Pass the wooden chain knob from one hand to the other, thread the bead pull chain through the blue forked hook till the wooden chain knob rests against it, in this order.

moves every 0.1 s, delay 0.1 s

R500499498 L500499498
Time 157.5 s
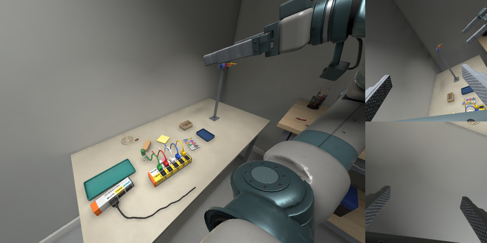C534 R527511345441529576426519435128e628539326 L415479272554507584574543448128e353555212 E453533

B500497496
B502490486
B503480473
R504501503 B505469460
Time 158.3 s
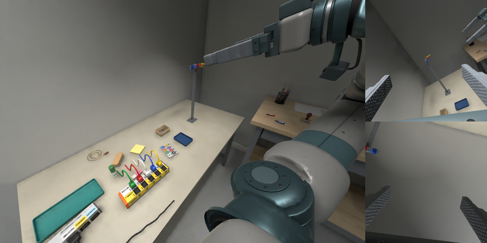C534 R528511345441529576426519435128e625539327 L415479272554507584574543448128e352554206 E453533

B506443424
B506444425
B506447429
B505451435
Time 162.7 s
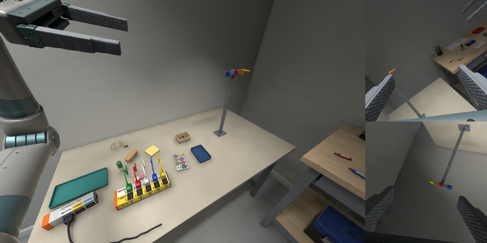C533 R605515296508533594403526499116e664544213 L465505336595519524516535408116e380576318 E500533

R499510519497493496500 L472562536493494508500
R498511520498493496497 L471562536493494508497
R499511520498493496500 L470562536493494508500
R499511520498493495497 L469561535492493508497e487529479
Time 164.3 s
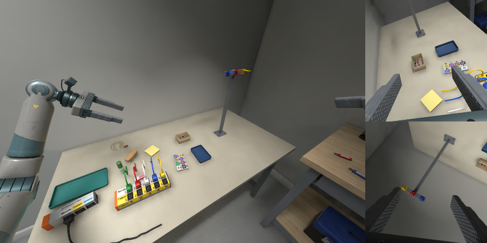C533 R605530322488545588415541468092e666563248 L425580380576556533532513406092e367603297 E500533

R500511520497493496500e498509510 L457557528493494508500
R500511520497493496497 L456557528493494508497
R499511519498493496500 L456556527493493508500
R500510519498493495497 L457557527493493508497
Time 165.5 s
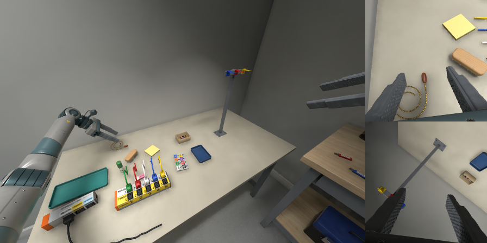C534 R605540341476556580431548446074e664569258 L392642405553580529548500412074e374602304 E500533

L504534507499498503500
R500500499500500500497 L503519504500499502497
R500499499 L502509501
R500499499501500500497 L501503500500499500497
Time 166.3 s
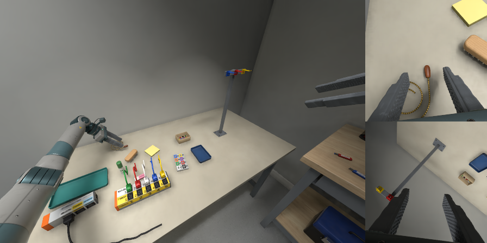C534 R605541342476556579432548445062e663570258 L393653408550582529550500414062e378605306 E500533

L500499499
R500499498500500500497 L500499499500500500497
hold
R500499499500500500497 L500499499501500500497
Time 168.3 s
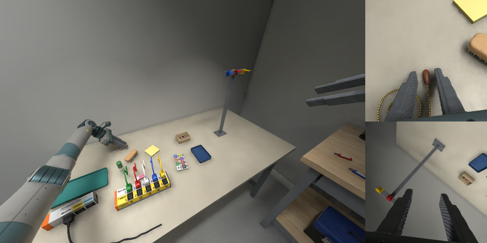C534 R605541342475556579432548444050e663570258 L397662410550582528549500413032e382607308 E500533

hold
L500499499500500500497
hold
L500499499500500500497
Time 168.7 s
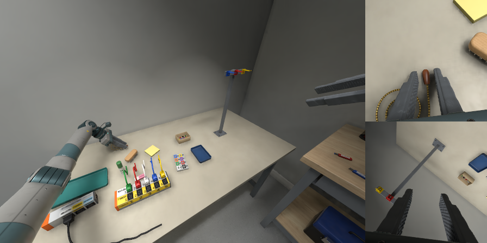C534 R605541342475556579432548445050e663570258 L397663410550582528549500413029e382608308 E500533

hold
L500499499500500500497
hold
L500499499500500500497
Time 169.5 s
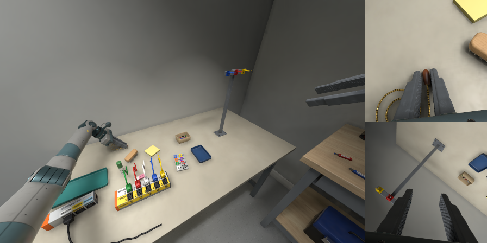C534 R605541342475556579432548445050e663570258 L397663410550582528549500413017e382607308 E500533

hold
L500499499500500500497
hold
L500499499501500500497
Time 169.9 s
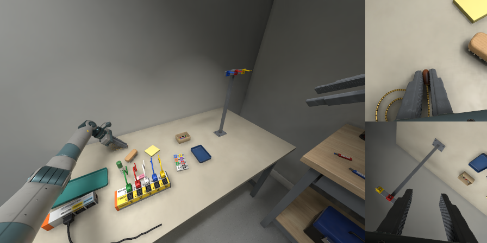C534 R605541342475556579432548445050e663570258 L397663410550582528549500413013e382607308 E500533

hold
L499499499500500500497
hold
hold
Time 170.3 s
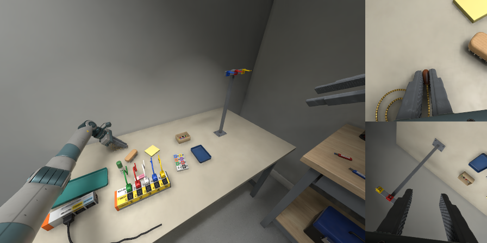C534 R605541342475556579432548445050e663570258 L397663410550582528549500413013e382608308 E500533

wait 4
L500498498
hold
L500498497
hold
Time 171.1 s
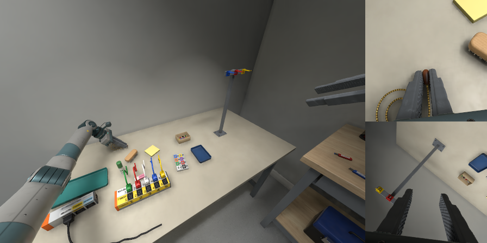C534 R605541342475556579432548444050e663570258 L397662410550582528549500413013e382607308 E500533

hold
hold
R495499501500499499500 L500490499
R489499505500498499500 L500480499
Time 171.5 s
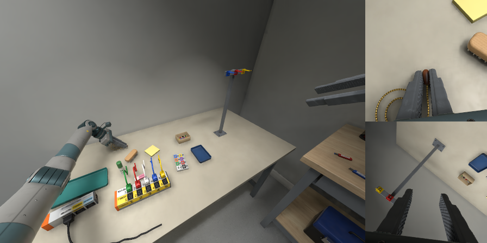C534 R605541342475556579432548444050e663570259 L397662410550582528549500413013e382608308 E500533

R480498510500496498500 L502462501501500500500
R472497515500494498500 L504449502502501500500
R466496519500492498500 L508437504504503499500
R462496521500491497500 L511430505506506498500e498479510
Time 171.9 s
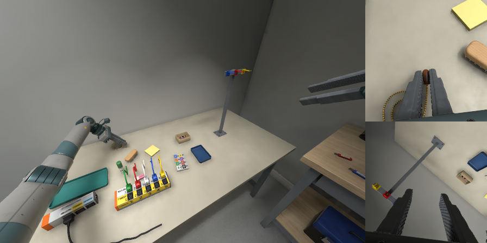C534 R599540345473557578436549441050e660570269 L398651411550582529549501413013e379604308 E500533

R460496522500491497500 L515427507507507497500
R459496522500490497500 L518426509508508497500
R460496522500490497500 L521427511508507497500
R460495522500490497500 L524428512508508497500
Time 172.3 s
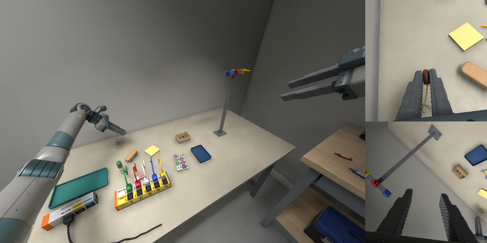C534 R588540352468558575442551436050e654569281 L402631413553579531543506410013e379598310 E500533

R460495522500491497500 L526428513508508497500
R460496522500491497500 L527428513508508497500
R460496522501491497500 L527428514509507497500
R460496522501491497500 L527429513509507497500e519463522
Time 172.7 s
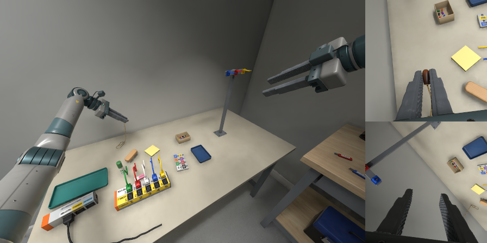C534 R574538360462560570452552429050e644567297 L411606418559574533535514407013e382585317 E500533

R460495522501491498500 L528429512509507497500e522462522
R460496522500491498500 L531430510509508498500
R460496522500490497500 L535432507508508498500
R460496522500490497500 L540434504508507498500
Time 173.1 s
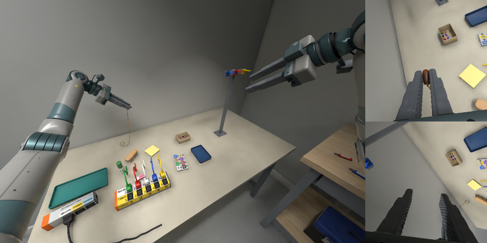C534 R561538368456561566461553425050e635565307 L420584422564569535528522406013e389574323 E500533

R460496522500491497500 L545437499509507497500
R460496521500491497500 L549441494509507497500
R460497521500491497500e465496527 L554447489509507497500
R459498521500491497500 L558453484509508497500
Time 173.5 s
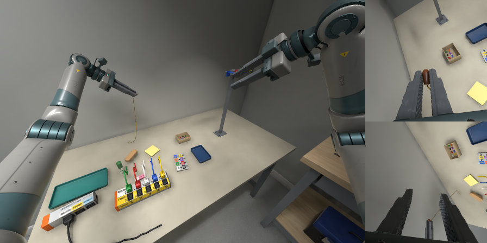C534 R549537375452563561472554421050e625563316 L434565422568564536521530407013e394568326 E500533

R459498521500491497500 L562460479508508497500
R459499520500491497500 L564465475508508497500e522509509
R459499519501491498500 L565472472508508497500
R459500519501491498500 L567477469509508497500
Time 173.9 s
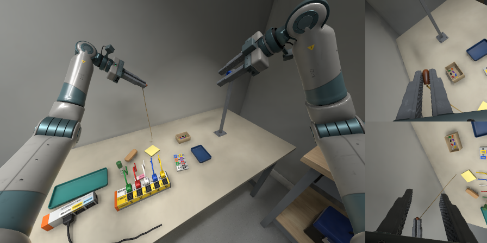C534 R537536381449565556481554418050e616560321 L451553417572559536515537408013e398568328 E500533

R459501518501491498500 L567481467509508497500
R459503518500491497500 L567483465508508497500
R459504516500491497500 L566485465508508497500e526516507
R459505515500491497500 L566486465508508497500e528515507
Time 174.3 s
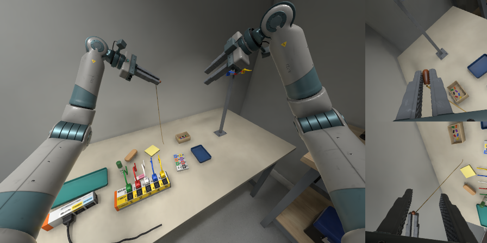C534 R523537388445567549492555417050e603558328 L475546406577553535508546412013e406575330 E500533

R463506513500492498500 L560487468507507497500e528512507
R468507510500494498500 L551489472506506498500e525508506
R476506506 L538491479505505498500
R483504503 L527493485
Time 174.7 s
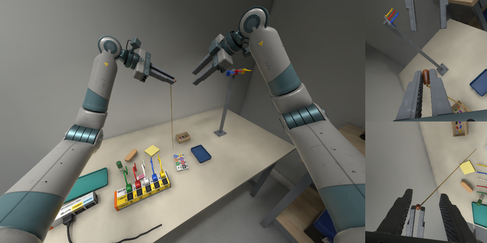C534 R511540393443569544501554416050e595557331 L493542397580549533503553415013e413578332 E500533

R490502501 L516496491502502499500
hold
hold
L500499498500501500500
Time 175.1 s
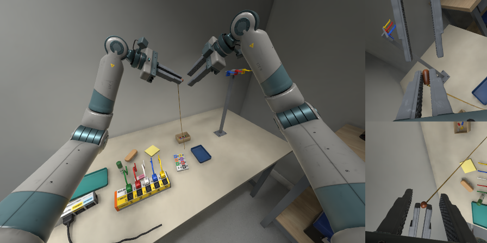C534 R508541394443569544501554416050e593557332 L498541394582547533502555416013e415579333 E500533

hold
hold
hold
hold
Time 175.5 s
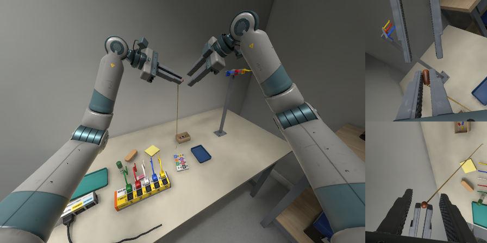C534 R508541394443569544501555416050e593557332 L498541394582548532501555416013e415579333 E500533

R500498497
hold
hold
hold
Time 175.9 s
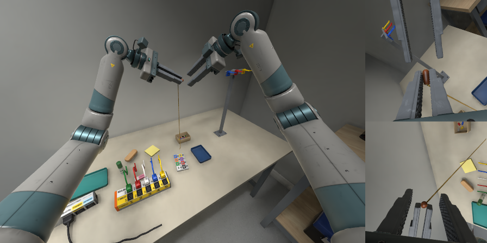C534 R508541393443569544501555416050e593557332 L498541394582548532501555416013e415579333 E500533

hold
hold
hold
hold
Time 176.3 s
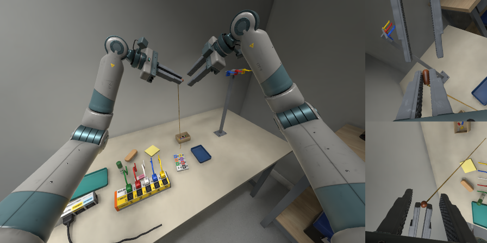C534 R508541393443569544501555416050e593557332 L498541394582548532501555416013e415579333 E500533

hold
hold
hold
hold
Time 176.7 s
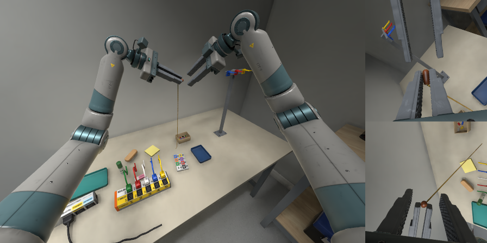C534 R508541393443569544501555416050e593557332 L498541394582548532501555416013e415579333 E500533

hold
hold
hold
hold
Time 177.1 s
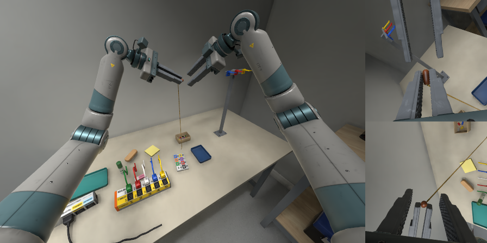C534 R508541393443569544501555416050e593557332 L498541394582548532501555416013e415579333 E500533

hold
hold
hold
hold
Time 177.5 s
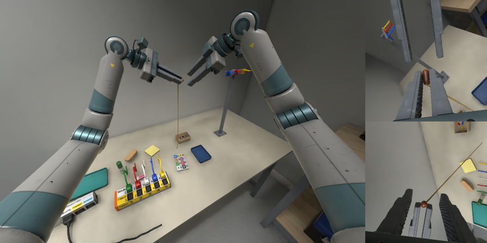C534 R508541393443569544501555416050e593557332 L498541394582548532501555416013e415579333 E500533

hold
hold
hold
hold
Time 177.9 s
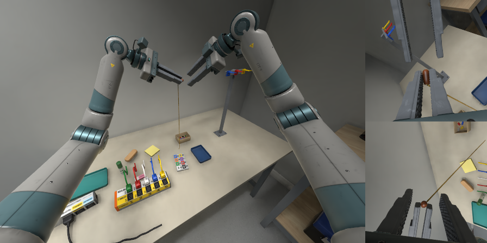C534 R508541393443569544501555416050e593557332 L498541394582548532501555416013e415579333 E500533

hold
hold
hold
hold
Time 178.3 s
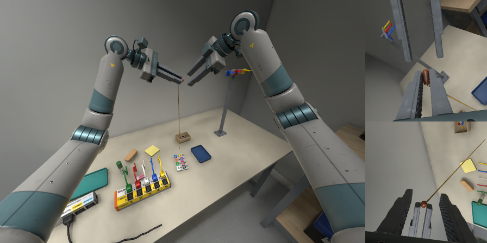C534 R508541393443569544501555416050e593557332 L498541394582548532501555416013e415579333 E500533

hold
R495501500501500500497
R490503501
R485505503500500500497
R484506503
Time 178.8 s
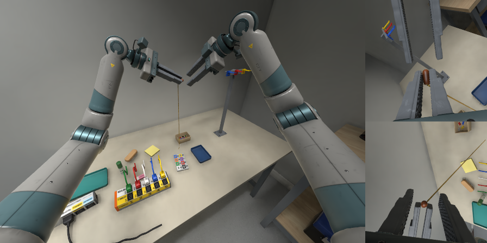C534 R506541394443569544501555416047e592557332 L498541394582548532501555416013e415579333 E500533

R486505503500500500496
R489504502
hold
R497500499
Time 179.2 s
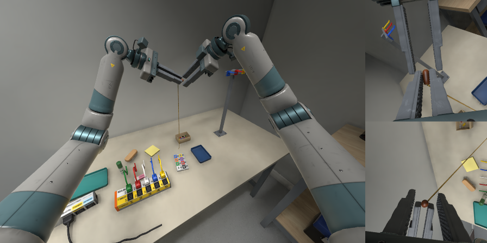C534 R502543395443569544501555416040e589558333 L498541394582548532501555416013e415579333 E500533

hold
R500499499500500501497
R500499499
R500499499500500500497
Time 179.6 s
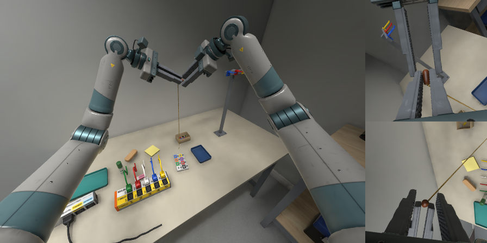C534 R501543395443569544501555416037e589558333 L498541394582548532501555416013e415579333 E500533

hold
R500499498500500500497
hold
R500499498500500500497
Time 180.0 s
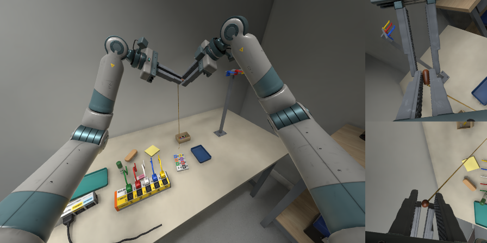C534 R501543395442569544501555416031e589558333 L498541394582548532501555416013e415579333 E500533

hold
R500499499500500500497
hold
R500499499500500500497
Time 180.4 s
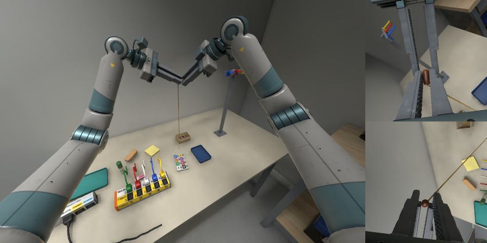C534 R501543395442569544501555416025e589558333 L498541394582548532501555416013e415579333 E500533

hold
R500499498501500500497
hold
R500499498500500500497
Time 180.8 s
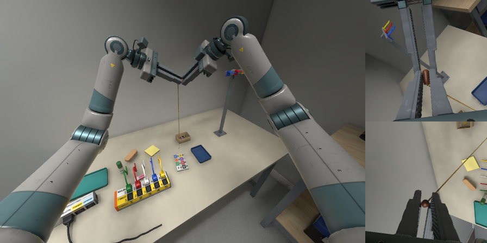C534 R501543395442569544501555416019e589558333 L498541394582548532501555416013e415579333 E500533

hold
R500499499500500500497
hold
R500499499500500500497
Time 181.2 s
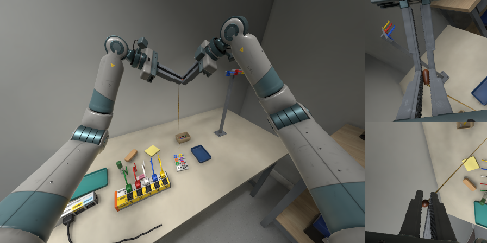C534 R501543395442569544501555416013e589558333 L498541394582548532501555416013e415579333 E500533

hold
R500499499500500500497
R500499499500500500497
hold
hold
L500499498500500500523
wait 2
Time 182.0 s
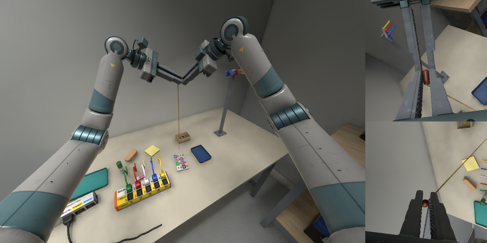C534 R501543395442569544501555416013e589558333 L498541394582548532501554416028e415579333 E500533

R500499498
R502498499501500499500 L497499499
R506498500501498497500 L491498498
R512497502502496495500 L480498498500499500524
R518495504503494491500 L468498497500498500500
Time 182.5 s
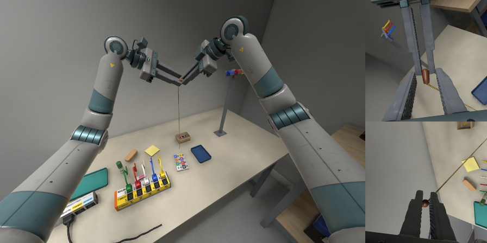C534 R502543395443569544503555417013e589557333 L497541394582548532501554416051e414579332 E500533

R525493506505491488500e503486498 L455501497500495500500
R531492509507489485500 L443504497500490500500
R535492510507488483500 L435508497500486500500e460517482
R538491511507487481500 L432511498500483500500
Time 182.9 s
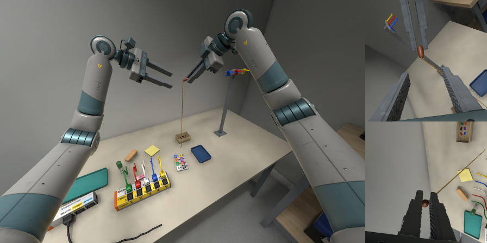C534 R510541398448574543518558421013e591551332 L483542393579548538507554416060e402581328 E500533

R539490511507487481500 L432516498500483500500
R540490512508487480500 L432520498500482500500
R540490512508487480500 L435522498500483501500
R540490513508486480500 L439522498500484501500e465522472
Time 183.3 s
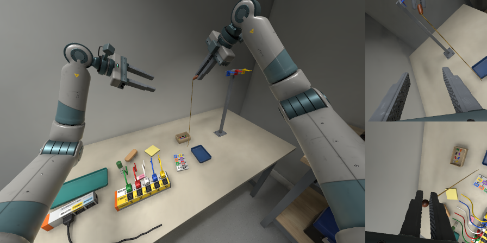C534 R521539402457580542539558429013e593545331 L463546393572547551521554419060e392587322 E500533

R540490512507486481500 L449518498500487501500
R541490513507486481500 L461514498500490500500
R541490513508487481500 L475509499500493500500
R541490513508487481500
